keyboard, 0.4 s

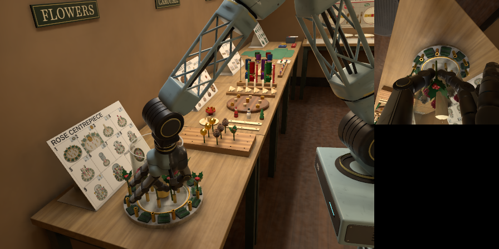R -92 540 745, -4 95 30, -99 1 -17, 3, tips 0 -15 176, 30 116 164, 0 11 178, -30 114 166. Camera 692, -3 41 91, 100 7 0

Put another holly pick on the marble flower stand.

> d1 f7 x3
